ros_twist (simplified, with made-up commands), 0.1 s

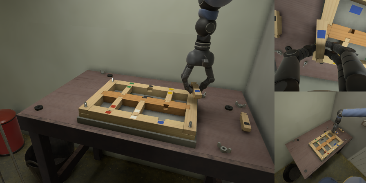R 666 -622 141, 1 -1 -100, -15 99 -1, 21, tips 0 -22 175, 15 21 177, -15 21 177. Base. Camera -142 -558 499, 87 22 -45, 26 -97 3

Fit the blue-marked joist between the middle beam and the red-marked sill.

twist: {linear: {x: -0.154, y: 0.160, z: -0.005}, angular: {x: -0.05, y: 0.02, z: -0.22}}
gripper: {position: 0.006}
thumb: {thumb_x: 0.000, thumb_y: 0.000, thumb_z: 0.000}
index: {index_x: 0.000, index_y: 0.000, index_z: 0.000}
middle: {middle_x: 0.000, middle_y: 0.000, middle_z: 0.000}
cmd_vel: {linear: {x: 0.000, y: 0.000}, angular: {z: 0.00}}
